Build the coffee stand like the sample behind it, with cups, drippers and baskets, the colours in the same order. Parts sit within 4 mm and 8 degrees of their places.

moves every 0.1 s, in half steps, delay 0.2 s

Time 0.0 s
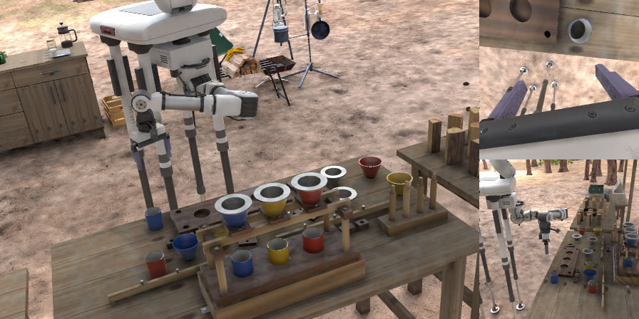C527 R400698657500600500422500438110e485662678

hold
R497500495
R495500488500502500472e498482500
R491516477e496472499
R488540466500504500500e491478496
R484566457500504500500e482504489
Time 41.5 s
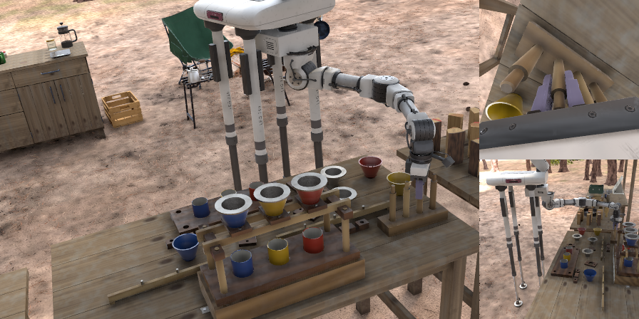C527 R618730606500600499457499410019e614670697

R500490500e500488498
R500476500e501482502
R500464500e501480502
R500456500e500478498
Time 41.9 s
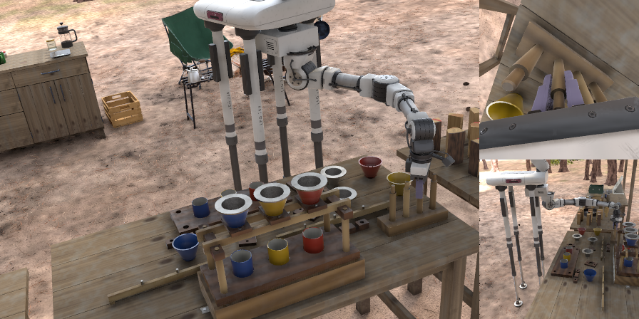C527 R618728606500600499457499410019e614668697

R502450500e499474496
R500444500e499470498
R493440504
R483440512500502500500
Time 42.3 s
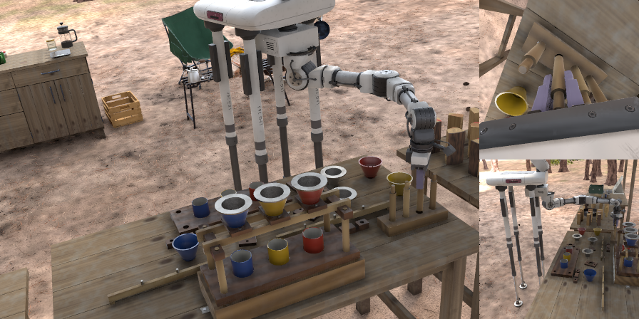C527 R618717607500600499457499410019e614663697

R460450527
R435460539500504502500
R419472552501506502500e525484539
R412480556502506500500
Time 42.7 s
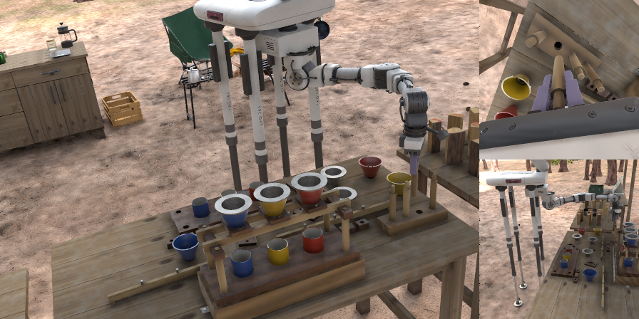C527 R610706612500600499456499410019e618658702

R409488560502506500500
R407492559500506502500e516498527
R407496559501506502500e513496524
R407498559501506502500e507494514
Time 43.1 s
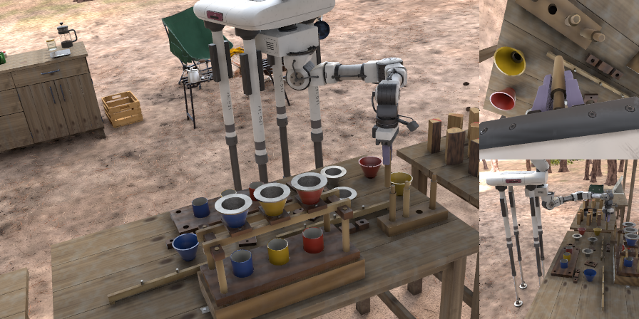C527 R591703624500600499452499412019e622656709

R405500559502506500500
R405502559500506500500
R405504559500506502500
R407506559501506502500e496502491
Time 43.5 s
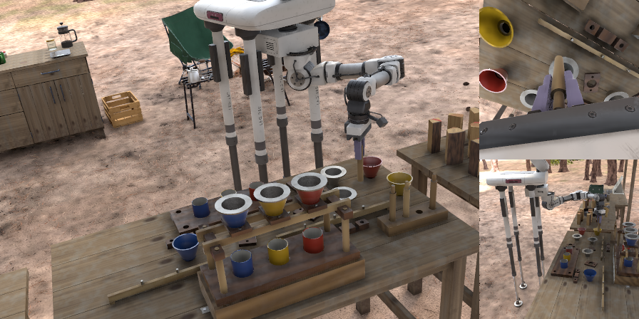C527 R571703637500600499448499415019e623655711

R407506559502506500500e492496484
R405508559502506500500e485492476
R405510559500506502500
R407512559500506502500
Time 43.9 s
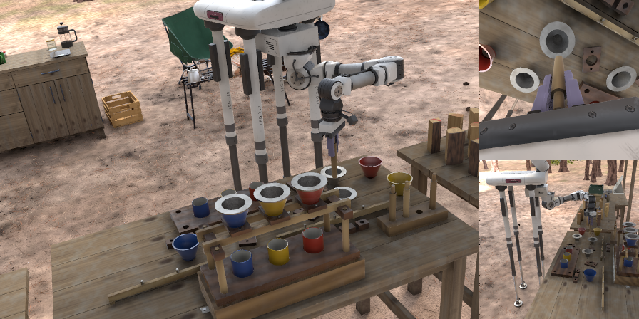C527 R551704650500600499444500417019e621655707

R409512558502506500500
R409514558502506500500
R409516558500506500500e459492449
R409518558500506500500
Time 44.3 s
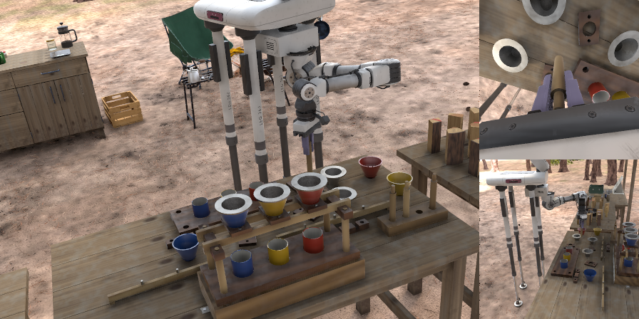C527 R532707662500600500441500420019e615655698

R409522558500506502500
R412526556501506502500
R422528551502506500500
R431530545500504500500e434500451
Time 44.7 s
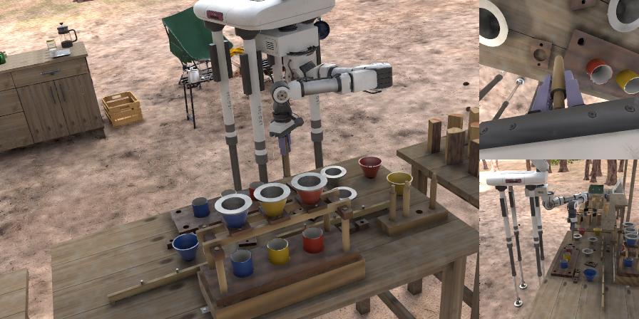C527 R513712675500600499437499422019e602655685

R449534533
R466536522500502502500
R483532510
R495524503
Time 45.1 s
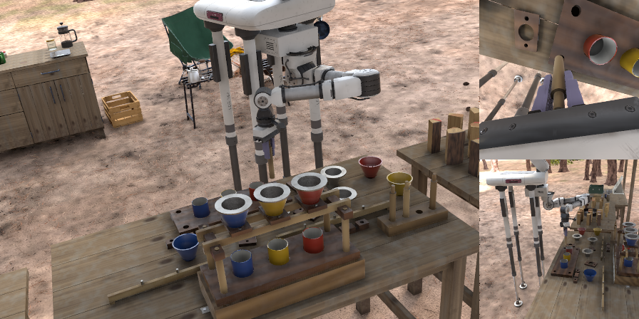C527 R501719682500600499435499424019e591656677

R500512500
hold
hold
hold
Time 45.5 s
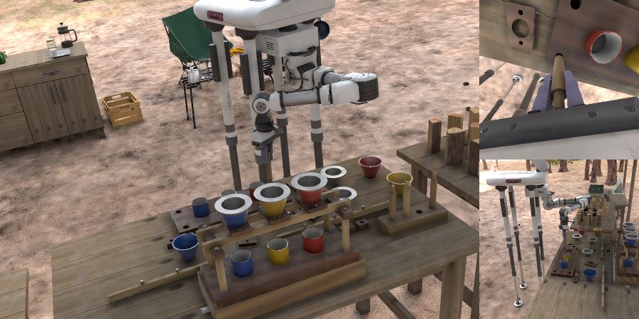C527 R500722683499600499435499424019e591658676

R500504498
R500508498500500498500
R498508500
R498508500499500498500
R500510500
R500512500
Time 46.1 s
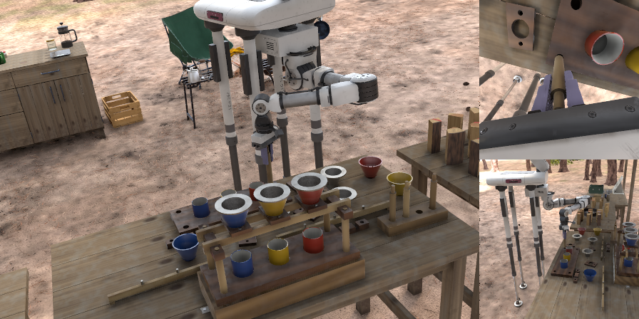C527 R500724682500600500435500424019e590659676

R500512500
R500512500
R500512500
R500512500
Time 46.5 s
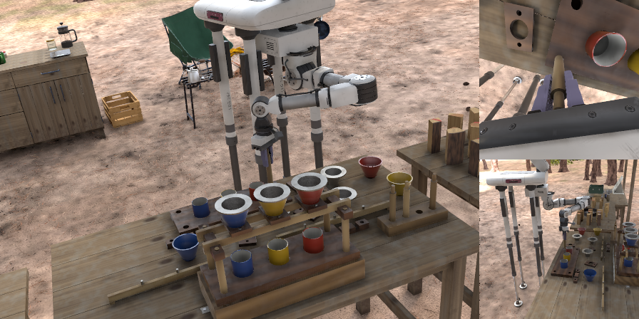C527 R500726682501600499435500424019e589660676

R500512500
R500512500
R500510498
R500510498
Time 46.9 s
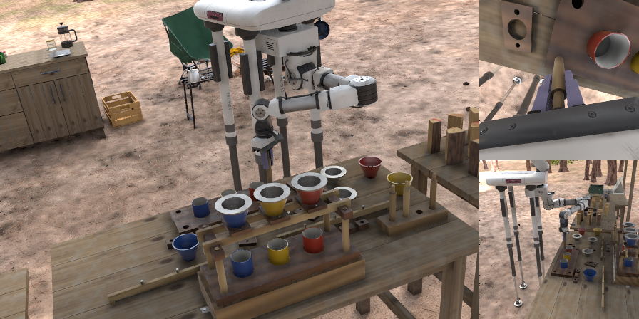C527 R500729682501600499435500424019e589662675

hold
R500500500
hold
hold
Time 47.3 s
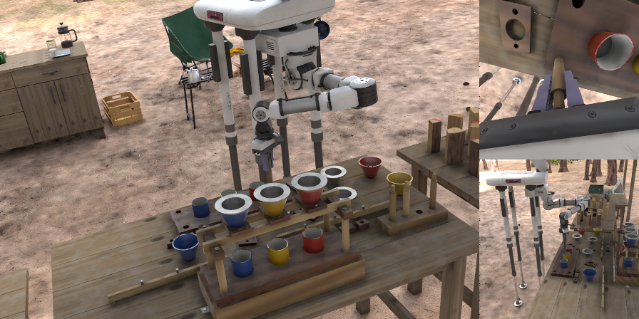C527 R500730682500600499435500424019e589662675

hold
hold
hold
R500500500500500500519
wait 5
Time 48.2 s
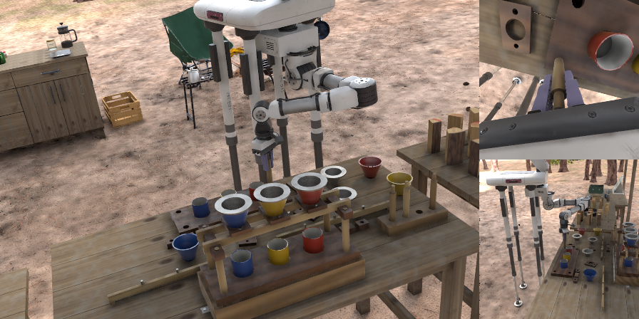C527 R500730682501600499435500424030e589662675

hold
R500490500
R500478500
R502458500
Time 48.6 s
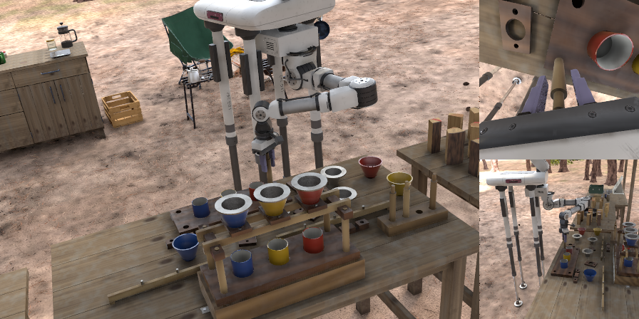C527 R500729682501600499435500424038e589662675

R500436498
R505424497
R514422493e517460515
R536428480e540468529
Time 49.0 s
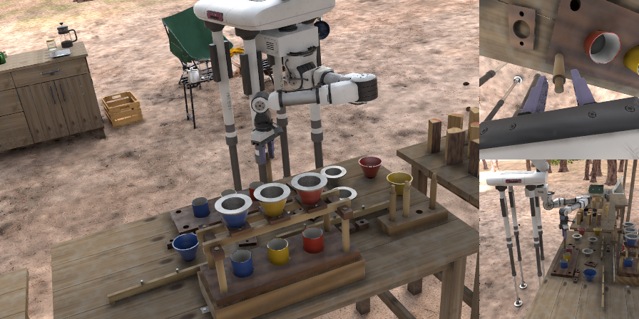C527 R501717682501600499435500424038e590657676

R563438464500500500503e563478546
R584452453e576492560
R593462449e576498566
R595472447
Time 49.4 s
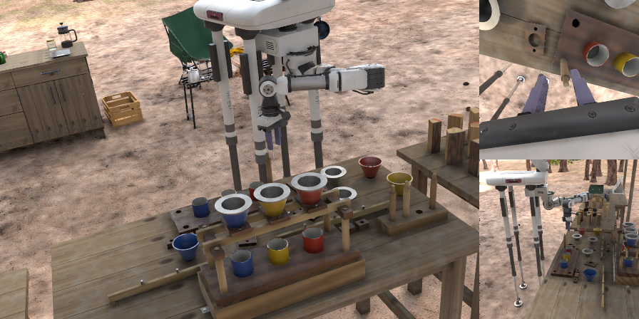C527 R513704675500600499435499424041e602651686

R596478446
R598482444
R598486446500500500500
R598490446e536498554
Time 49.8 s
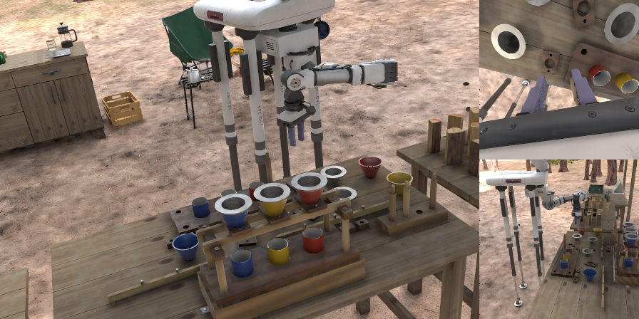C527 R533698664500600499435499424041e615654699

R600492445e531470557
R600492445e523476547
R598494444e517494533
R598498444e513506524
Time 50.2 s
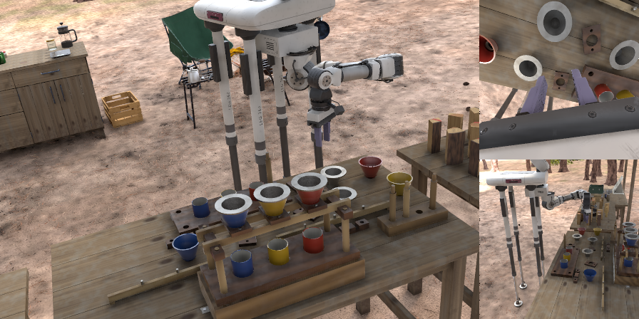C527 R555696652500600499435499424041e622651711

R600500445e510510517
R598502446e506508510
R598504446e503504505
R598504446500500498500e500504500
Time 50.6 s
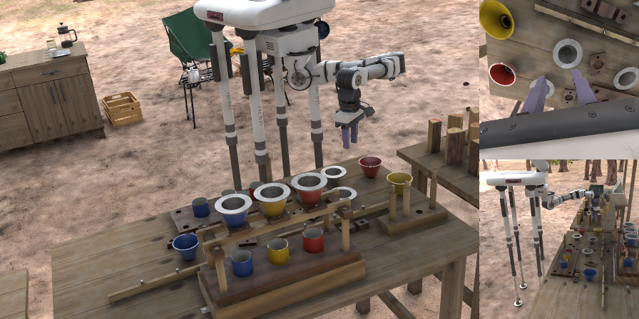C527 R576696640499600499435499424041e625653715

R598506444e496504491
R598508444500500500500e492506482
R598510444e489502477
R596514444
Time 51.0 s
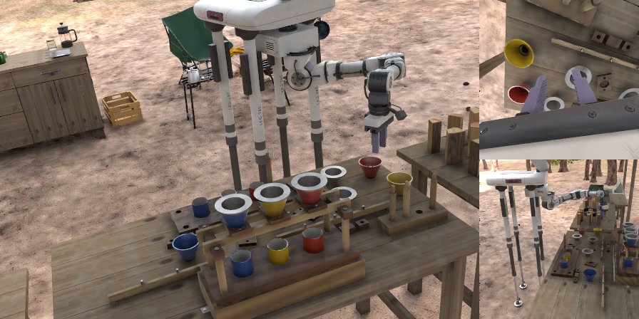C527 R597697629499600500435500424041e624654713

R594516445
R589520448
R582522452
R565524461
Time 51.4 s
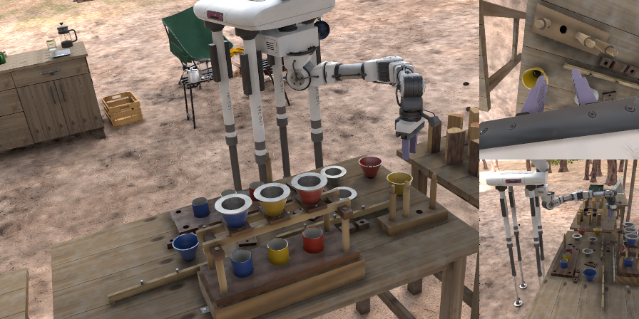C527 R618700617499600500435499424041e620656706

R551526467
R532524477
R517522488e491500485
R506516493e497498497
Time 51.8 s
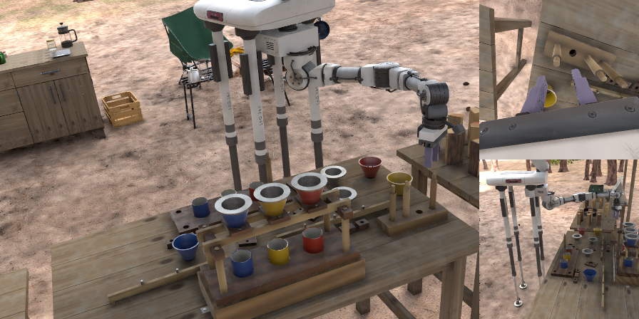C527 R630705611499600500435499424041e616658699

Re499500496
hold
hold
R500506502
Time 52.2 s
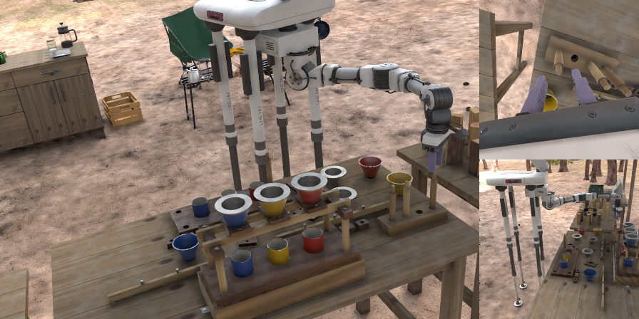C527 R630707610499600500435499424041e615658698

R500514502
R500526502
R500536500500500498500
R500544500
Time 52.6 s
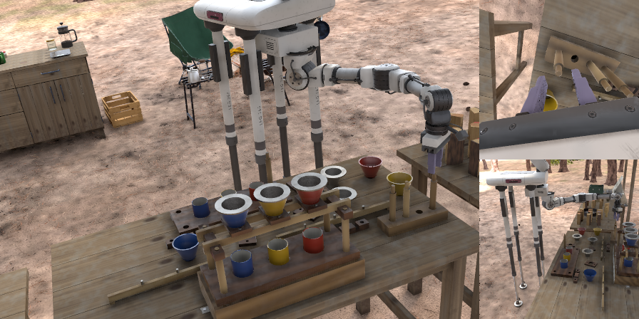C527 R630710610499600500435499424041e616660699

R500548500
R500550502
R500550502
R500546500
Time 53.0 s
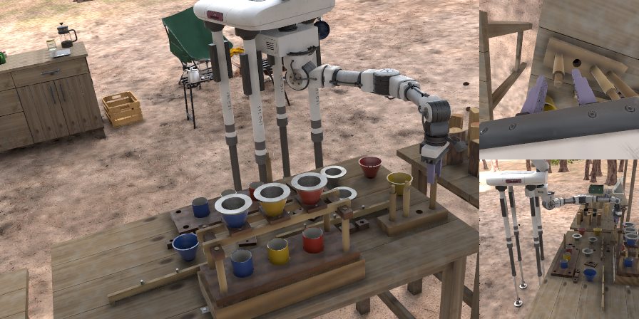C527 R630720610500600500435500424041e616665699

R500538498e498516500
R500528500e500506500
R500516500500500500469
R500508500
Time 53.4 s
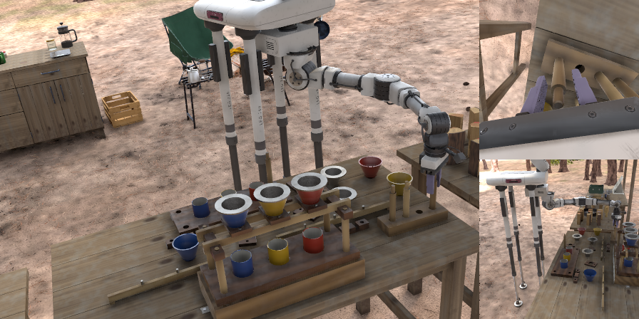C527 R630729610500600500435500424041e616669699

hold
R500502500
hold
hold
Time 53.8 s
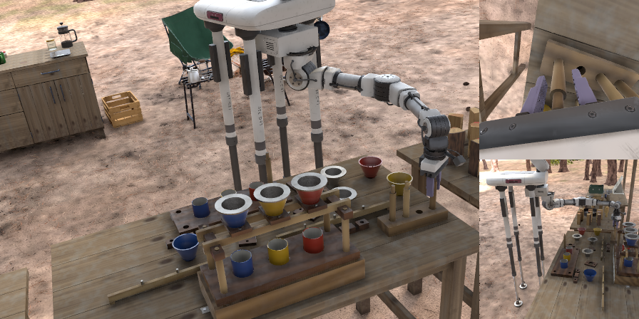C527 R630730610500600500435500424027e616670699

hold
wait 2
R500488500
R500476500
R500464500
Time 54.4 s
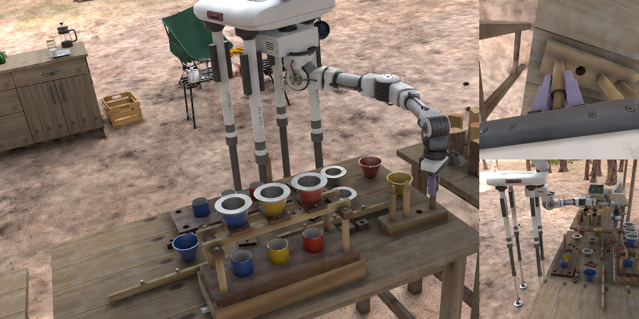C527 R630729610500600500435500424019e616669699

R498458501
R491456504
R479456509
R452460517
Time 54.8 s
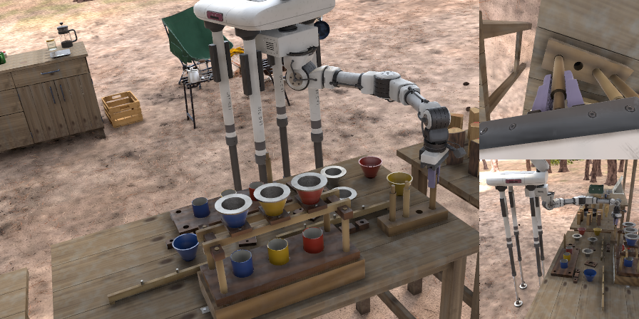C527 R630721610500600500435500424019e617666700

R428466525e519482530
R412474532e519484530
R404480538e518492529
R398484538e512496519
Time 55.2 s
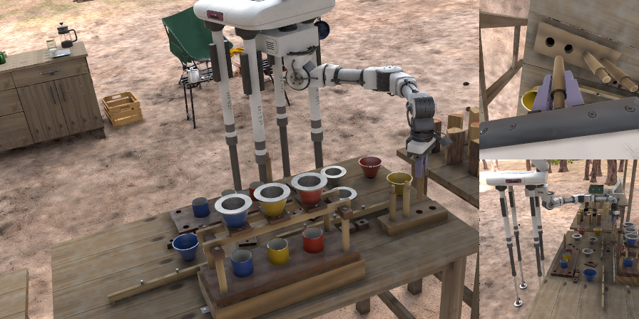C527 R616713615501600500435500424019e620662705

R398486538501500502500e508492516
R398490538
R397494540
R396494538
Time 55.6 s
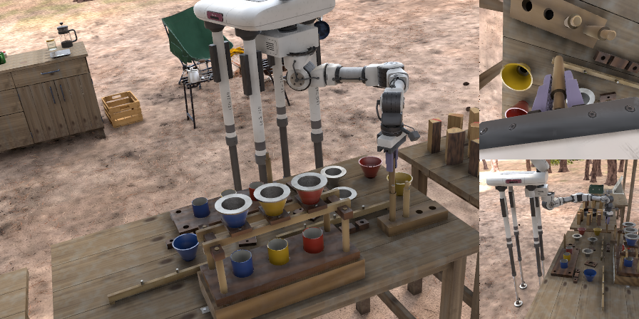C527 R594710624500600500435500424019e623661709

R396496538e494494490
R396498538
R398500538
R398500538
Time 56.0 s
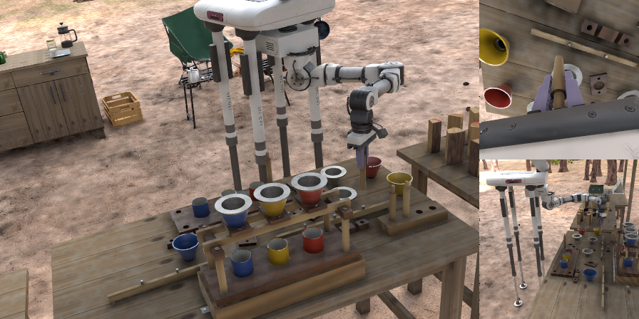C527 R572709632500600500435500424019e621660707

R398502538e479498468
R398504538e476492465
R398506538
R398508538
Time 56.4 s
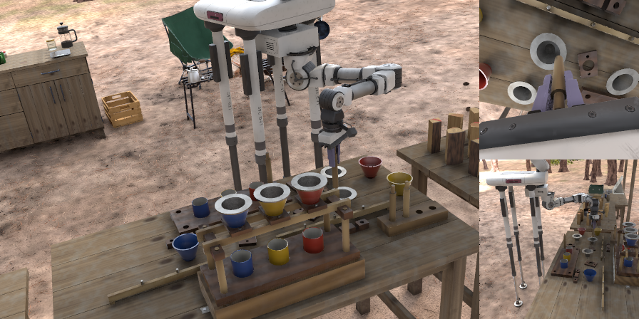C527 R550710641500600500435500424019e617660701

R398510538
R400514539
R402518538e452500451
R411522534
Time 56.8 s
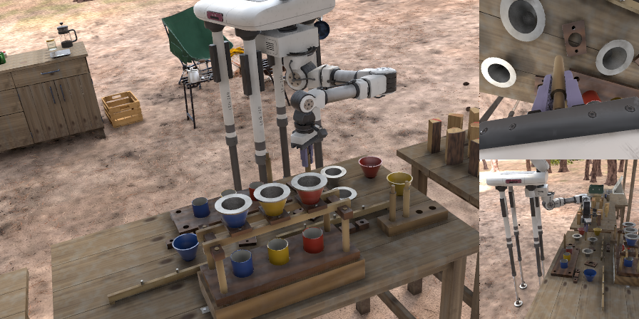C527 R529712649500600500435500424019e608661690

R423524528
R441530522
R461534515
R482532508
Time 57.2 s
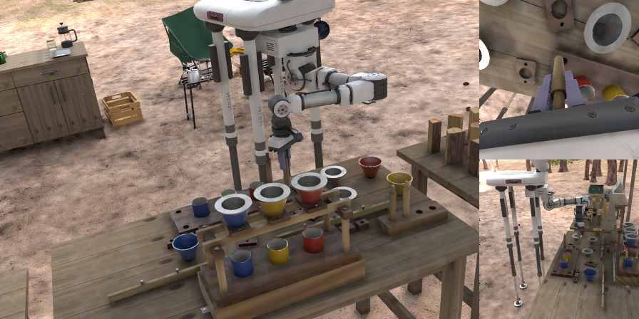C527 R512718655500600500435500424019e598662681

R495524503
R500514500
hold
hold
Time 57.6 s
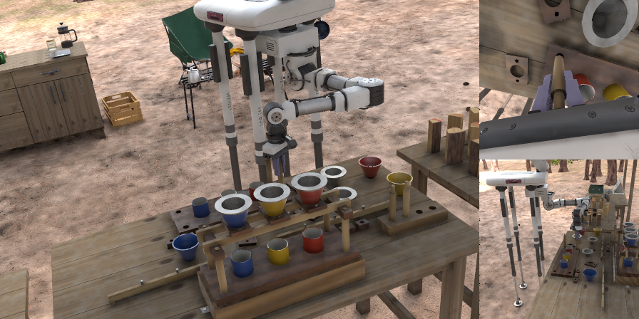C527 R510723656500600500435500424019e597665680

hold
R500502498
R500506498498500500500
R499510498
R498512500
R500512500
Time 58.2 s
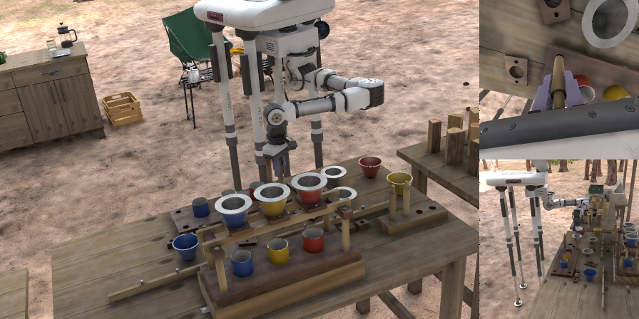C527 R510724656500600500435500424019e597666680

R502510500
R500510500
R500510500
R500510500e500496500
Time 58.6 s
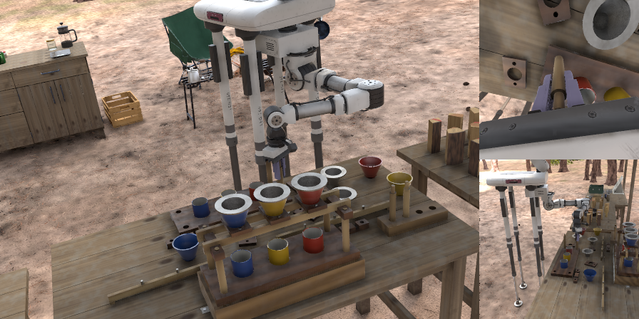C527 R510726656500600500435500424019e597667680

R500510500
R500512500
R500512500
R500508500
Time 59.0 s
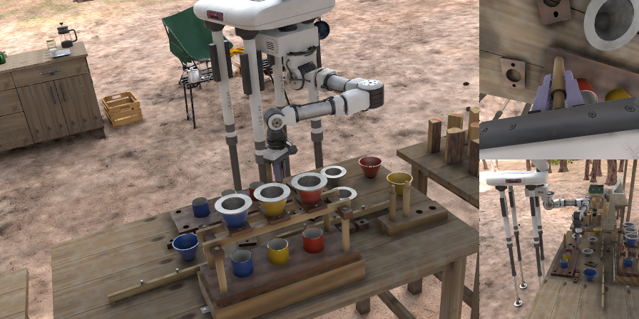C527 R509729656500600500435500424019e596667680

R500504500
hold
hold
R500502500500500500519
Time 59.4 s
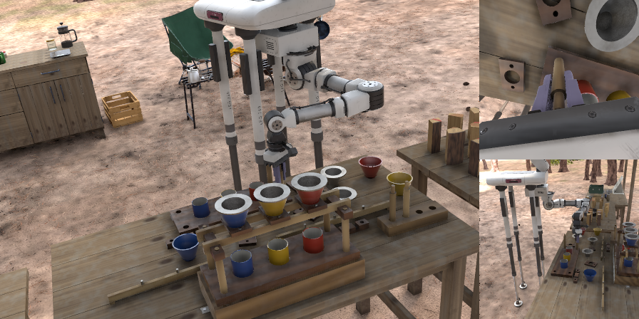C527 R509730656500600500435500424019e596668680

hold
hold
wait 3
R500494500
R500484500
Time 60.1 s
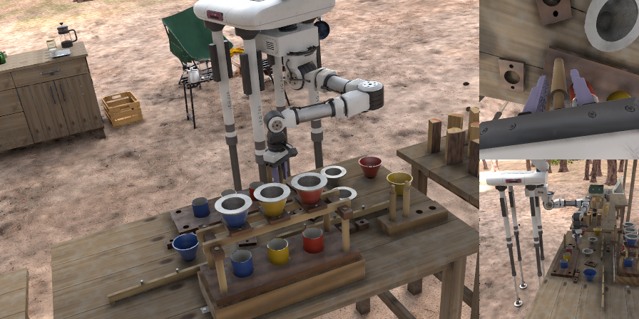C527 R509730656500600500435500424038e596668680

R500468500
R500446500
R502432499
R507428496500502500500e505460505
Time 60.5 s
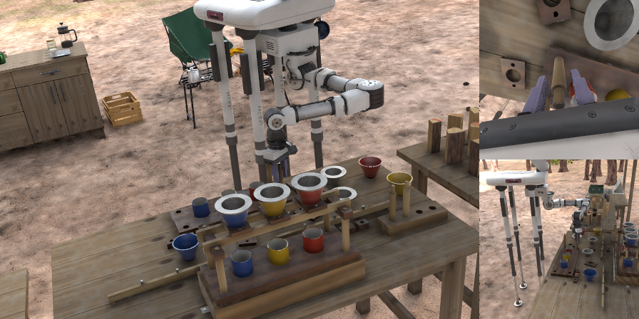C527 R509725656500600500435500424038e597665680

R520430486500508500500
R542436471500520500500
R564444456500528500503
R579458447500534500500
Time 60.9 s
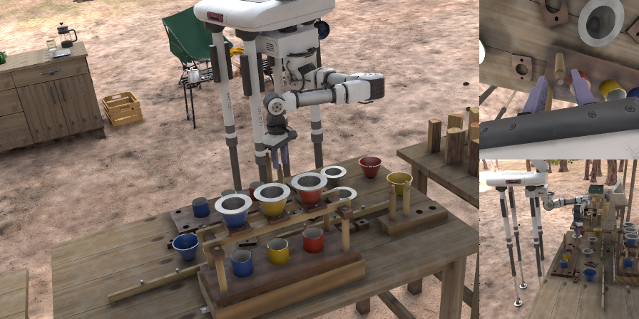C527 R512710654500600499432499427038e599658683

R586470445500538500500e539492534
R586476443500538500500
R587482441500538498500
R584488443500538498500
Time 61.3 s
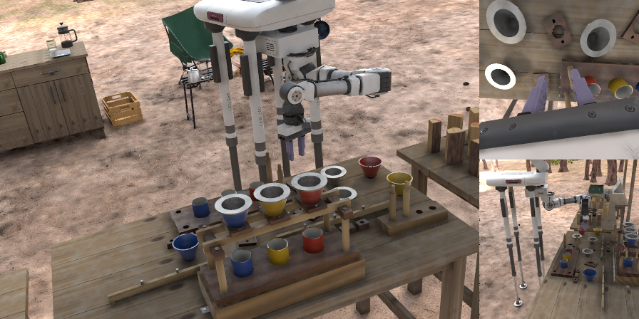C527 R529701643499600499415499447041e607657690

R586488443500538500500
R586490443500538500500e515500516
R586494443499538498500e511496513
R584498443499540498500e506498508
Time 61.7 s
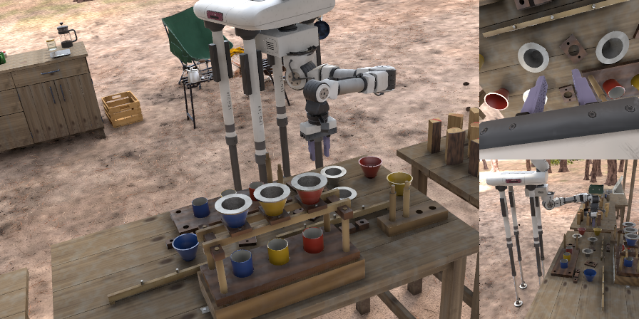C527 R548698630499600500404499472041e611658693

R584500443500540500500e501498502
R586502443500538500500
R586504443498538500500
R584508443498538500500
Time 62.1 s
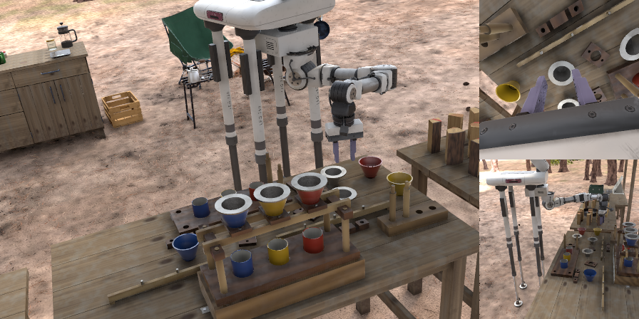C527 R566698618499600500400499501041e612658694

R580512444499536498500
R575518448499534498500e483498484
R564522456498530500500e484498482
R550524465498524500500
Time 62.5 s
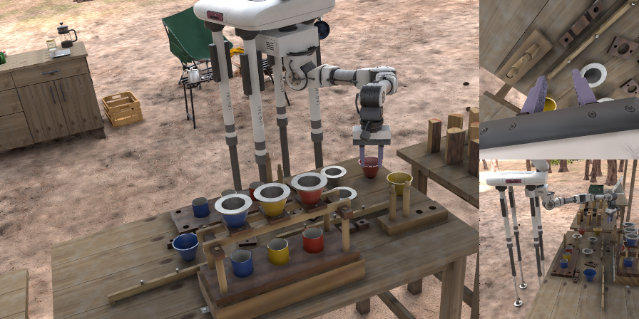C527 R584700606499600500404499527041e609658691

R535526476500516498500
R518526484500510498500
R508520492
hold
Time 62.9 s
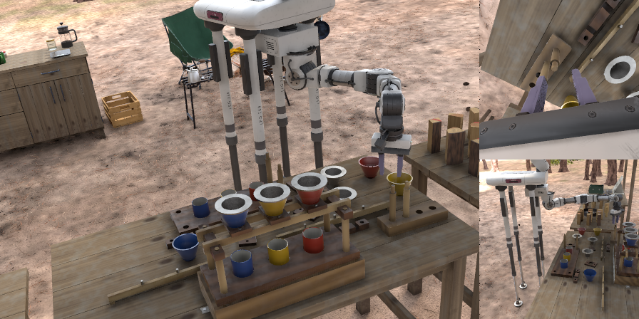C527 R594705600499600501409499542041e606660688

hold
hold
R500506500
R500514502498500500500
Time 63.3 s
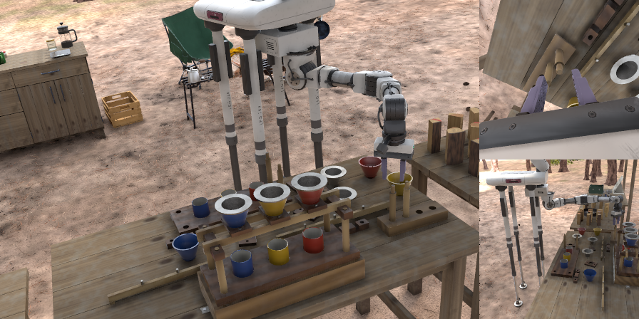C527 R595707599499600500410499543041e606661688

R498526501
R500536502
R500544500
R500550500
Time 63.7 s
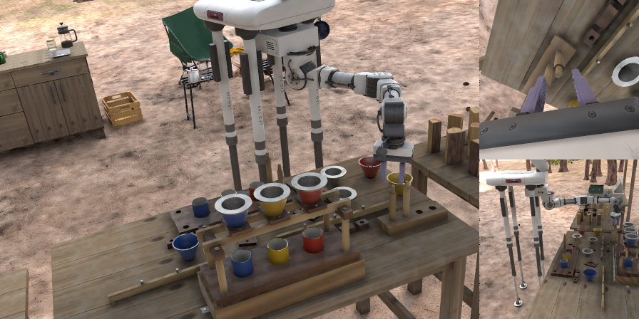C527 R594712599500600499410500543041e607664688

R498552500e500518498
R500552500
R500544500
R500540500
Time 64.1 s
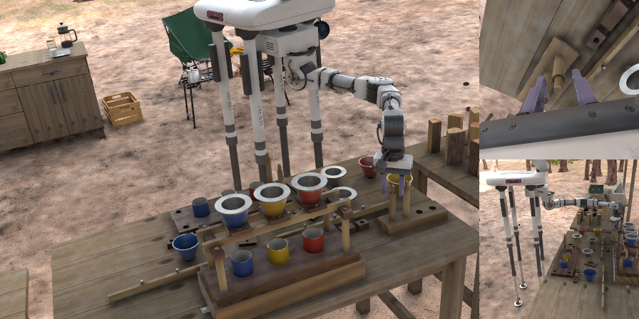C527 R594723599500600499410500543041e607668689

R500528500
R500518500500500500469
R500508500
R500504500
